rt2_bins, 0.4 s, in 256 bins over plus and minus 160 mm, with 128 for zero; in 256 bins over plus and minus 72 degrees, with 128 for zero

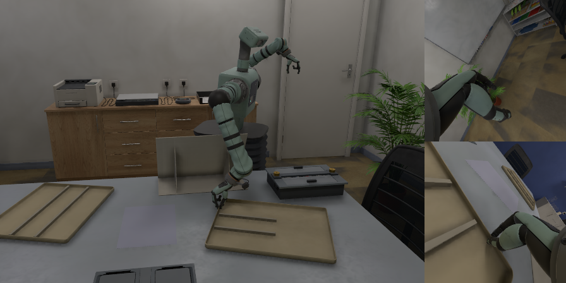R 103 -654 19, 0 1 -100, -93 -37 0, 0, tips 14 36 104, 14 46 105, 5 37 56. L 260 462 449, 0 0 -100, -100 1 0, 34, tips 12 -7 105, 12 -72 105, 5 -37 62. Base. Camera 488 -1925 742, -30 90 -31, 95 31 0

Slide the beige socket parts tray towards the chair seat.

0 156 105 128 128 128 133 255 128 128 128 128 128 128 128 128 126 128 128 128 128 128 128 147 128 128 128 128 128 128 128 128 128 128 128 128
